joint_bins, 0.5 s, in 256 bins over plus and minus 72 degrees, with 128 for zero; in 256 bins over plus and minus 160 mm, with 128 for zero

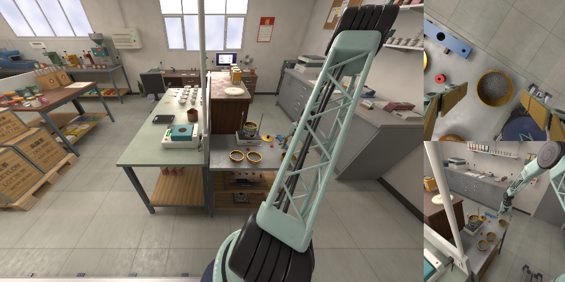R joints 75 49 99 0 32 -149, 245 -779 78, 0 0 -100, -97 26 0, 136. Torso joints 224. Base. Camera 45 155 805, 59 -50 -63, -65 -76 0

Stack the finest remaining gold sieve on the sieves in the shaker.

128 132 128 128 123 128 197 128 128 128 128
